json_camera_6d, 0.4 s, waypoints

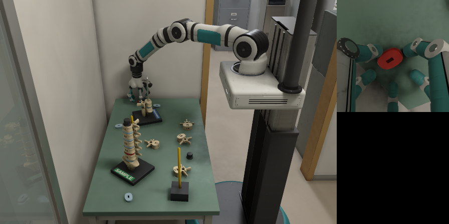R -186 -84 1918, 0 86 51, -100 1 -2, 58, tips 0 -37 146, 36 -12 146, 21 30 146, -22 30 146, -34 -11 146. Base. Camera 1679, 0 -86 -51
{"arm": {"position": [-0.186, -0.084, 1.918], "rotation": [0.017, 0.513, -0.858, -1.000, 0.007, -0.015], "gripper": 0.058, "thumb": [0.000, -0.037, 0.146], "index": [0.036, -0.012, 0.146], "middle": [0.021, 0.030, 0.146], "ring": [-0.022, 0.030, 0.146], "little": [-0.034, -0.011, 0.146]}, "base": [0.000, 0.000, 0.000]}

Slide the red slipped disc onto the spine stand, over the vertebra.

{"arm": {"position": [-0.186, -0.069, 1.927], "rotation": [0.017, 0.515, -0.857, -1.000, 0.005, -0.017], "gripper": 0.058, "thumb": [0.000, -0.036, 0.146], "index": [0.036, -0.012, 0.147], "middle": [0.021, 0.030, 0.147], "ring": [-0.022, 0.030, 0.147], "little": [-0.036, -0.011, 0.146]}, "base": [0.000, 0.000, 0.000]}
